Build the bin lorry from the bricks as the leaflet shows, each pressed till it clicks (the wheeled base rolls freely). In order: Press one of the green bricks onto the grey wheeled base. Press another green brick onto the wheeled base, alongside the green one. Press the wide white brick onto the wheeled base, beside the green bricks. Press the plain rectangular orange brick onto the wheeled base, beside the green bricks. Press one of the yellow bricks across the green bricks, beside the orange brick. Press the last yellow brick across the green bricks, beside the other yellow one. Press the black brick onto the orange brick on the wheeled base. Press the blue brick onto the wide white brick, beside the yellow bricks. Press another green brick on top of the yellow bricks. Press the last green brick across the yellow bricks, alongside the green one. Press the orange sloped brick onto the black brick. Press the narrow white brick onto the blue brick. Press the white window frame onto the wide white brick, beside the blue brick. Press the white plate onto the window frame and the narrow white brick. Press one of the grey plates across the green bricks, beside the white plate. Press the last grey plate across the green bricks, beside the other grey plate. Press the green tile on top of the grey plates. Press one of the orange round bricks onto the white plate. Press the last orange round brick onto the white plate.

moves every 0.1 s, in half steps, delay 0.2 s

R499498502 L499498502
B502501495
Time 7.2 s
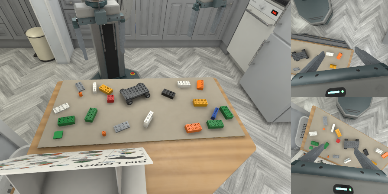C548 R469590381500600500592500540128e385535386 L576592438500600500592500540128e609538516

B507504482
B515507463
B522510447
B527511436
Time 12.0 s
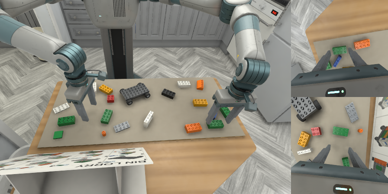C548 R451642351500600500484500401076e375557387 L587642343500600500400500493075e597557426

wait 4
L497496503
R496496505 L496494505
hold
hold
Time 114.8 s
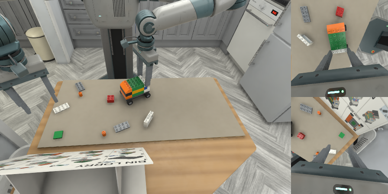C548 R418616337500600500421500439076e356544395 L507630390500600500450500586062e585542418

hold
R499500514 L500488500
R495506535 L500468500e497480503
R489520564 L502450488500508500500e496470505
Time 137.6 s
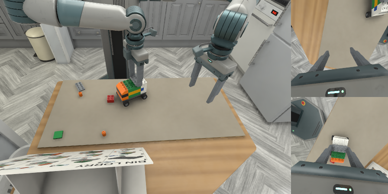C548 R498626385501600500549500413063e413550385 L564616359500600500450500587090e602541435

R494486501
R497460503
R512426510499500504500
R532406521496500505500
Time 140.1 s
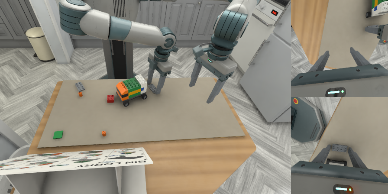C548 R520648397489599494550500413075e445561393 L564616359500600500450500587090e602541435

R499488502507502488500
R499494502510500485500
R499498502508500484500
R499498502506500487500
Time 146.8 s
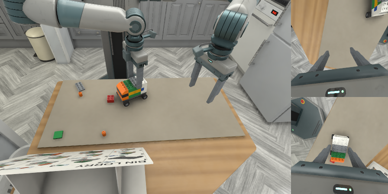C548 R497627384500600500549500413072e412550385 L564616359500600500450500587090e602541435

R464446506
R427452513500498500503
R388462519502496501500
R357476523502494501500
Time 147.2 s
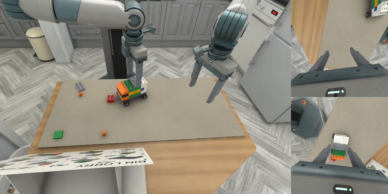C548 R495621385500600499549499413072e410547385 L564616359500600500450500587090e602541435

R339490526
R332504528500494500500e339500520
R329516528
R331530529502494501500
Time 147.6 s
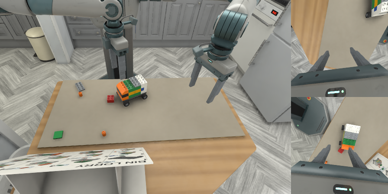C548 R475617388500600499552499414075e390544385 L564616359500600500450500587090e602541435

R334544529
R345560528502494501500
R362576524e367552554
R390586521502496501500
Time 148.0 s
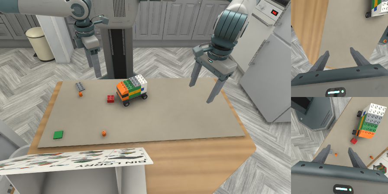C548 R448620392501600499554499416075e363546391 L564616359500600500450500587090e602541435

R420586515
R453576510
R474560507
R489540504
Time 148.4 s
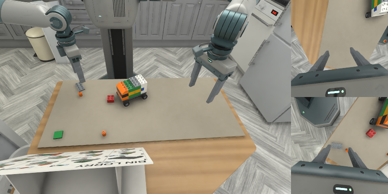C548 R429634395501600500556499417075e344555399 L563616359500600500450500587090e602541435

R496522502
hold
R499502502
hold
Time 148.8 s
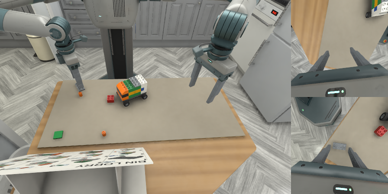C548 R426642396500600500556500417075e342560401 L564616359500600500450500586090e602541435

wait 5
R502508501
R502518501
R502534501
R499542502
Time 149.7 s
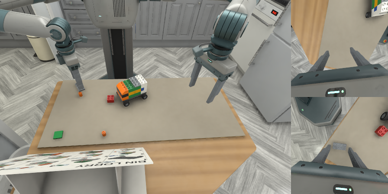C548 R426642396500600500556500417075e342561401 L564616359500600500450500587090e602541435

R499534502
R499520502500500500460
R499504502500500500460
R500500503500500500460
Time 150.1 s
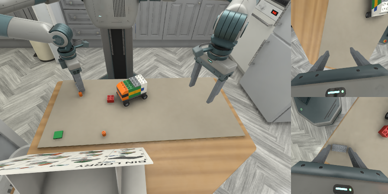C548 R426649396500600500556500417075e342565400 L564616359500600500450500587090e602541435

R500500503500500500490
R500496503500500500490
R502476501500500500490e505480497
R508450499
R526414493
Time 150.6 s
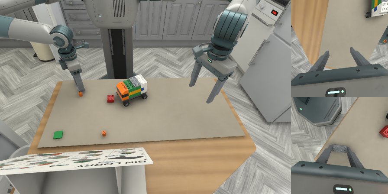C548 R426649396500600500556500417063e343565400 L564616359500600500450500587090e602541435

R550390489500502500500
R583380480
R611388475500504500500e609426452
R636408470500504500500
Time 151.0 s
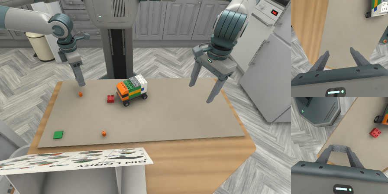C548 R431636395500600500556500417062e345558399 L563616359500600500450500587090e602542435

R650428465500506500500
R660448463
R664466461498506499500
R660484463498506499500
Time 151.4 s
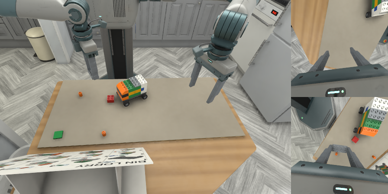C548 R453621389499600501553501415062e365547390 L564616359500600500450500586090e602542435

R650498465e649500483
R628514470497504497500e625514489
R602526477497504497500e600520494
R564534485e565528496
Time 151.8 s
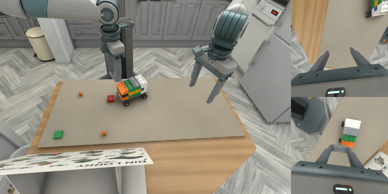C548 R478618383499600501551502414062e391545385 L564616359500600500450500587090e602542435

R533534491e535526498
R511526496e514518499
Re506510499
hold
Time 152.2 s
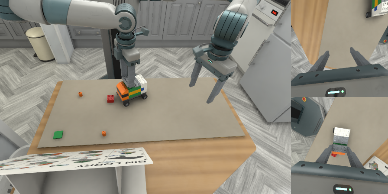C548 R490623380500600500549501413063e405548384 L564616359500600500450500587090e602541435

hold
hold
hold
hold
hold
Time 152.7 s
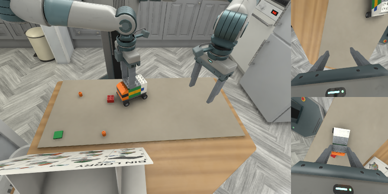C548 R490625380500600500549500413063e405549384 L564616359500600500450500587090e602541435

hold
hold
hold
R496498502
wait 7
R500500503
R503502505
hold
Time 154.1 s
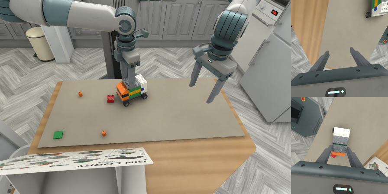C548 R490625380500600500549500413063e405549384 L564616359500600500450500587090e602541435

hold
R499502502
R497508503
R497524503
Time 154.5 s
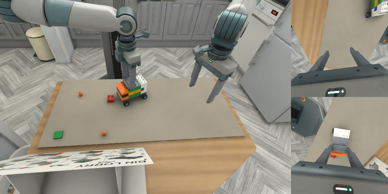C548 R490625381500600500549500413063e406549384 L564616359500600500450500587090e602541435

R497538503
R497540500
R497534500
R497516500
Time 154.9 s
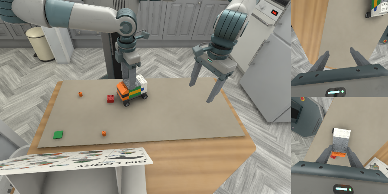C548 R490627381500600499549499413063e406550384 L564615359500600500450500587090e602541435

R496502502
R496500502
R496498502
hold
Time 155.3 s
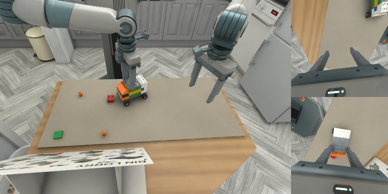C548 R490627381500600500550499413062e406551384 L564616359500600500450500587090e602542435

hold
hold
hold
hold
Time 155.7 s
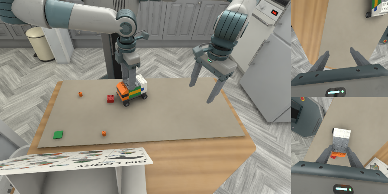C548 R490627381500600500550500413062e405550384 L564616359500600500450500587090e602542435

R499498502500500500510
hold
hold
hold
R499488502
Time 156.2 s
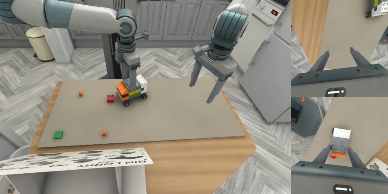C548 R490627381500600500550500413072e405550384 L564616359500600500450500587090e602541435

R496468502
R484450492500502500500
R459442471500506500500
R425450443500510500473
R394462415500516500500
